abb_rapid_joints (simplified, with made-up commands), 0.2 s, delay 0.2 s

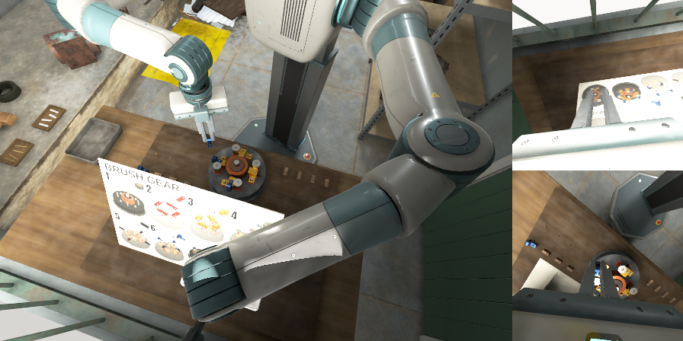R joints 91 17 -90 115 -90 90 50, 483 8 157, 1 0 -100, -75 67 -1, 11. L joints 99 33 -105 67 -79 83 -129, 750 300 165, 0 0 -100, 32 -95 0, 20. Torso joints 736. Base. Camera 729 333 746, -37 -23 -90, -58 81 3
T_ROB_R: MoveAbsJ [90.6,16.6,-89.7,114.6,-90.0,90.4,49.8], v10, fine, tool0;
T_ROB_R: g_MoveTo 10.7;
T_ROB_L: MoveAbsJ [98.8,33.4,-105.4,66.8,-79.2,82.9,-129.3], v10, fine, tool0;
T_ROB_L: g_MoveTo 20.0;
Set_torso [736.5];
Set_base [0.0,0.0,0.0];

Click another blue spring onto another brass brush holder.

T_ROB_R: MoveAbsJ [89.3,5.4,-90.4,116.5,-91.2,89.6,91.0], v300, fine, tool0;
T_ROB_R: g_MoveTo 0.0;
T_ROB_L: MoveAbsJ [98.8,33.3,-105.4,66.8,-79.2,82.9,-129.2], v10, fine, tool0;
